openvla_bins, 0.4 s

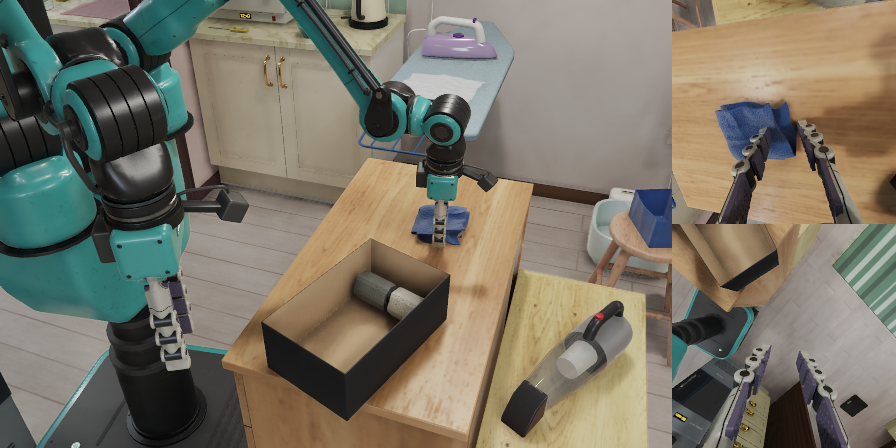R -167 118 642, 4 81 58, 13 57 -81, 40. L 201 10 1168, 8 70 71, -20 71 -68, 41. Camera 715, -4 -82 -57

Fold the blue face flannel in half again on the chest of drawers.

128 128 128 128 128 128 88 128 129 129 129 128 128 89
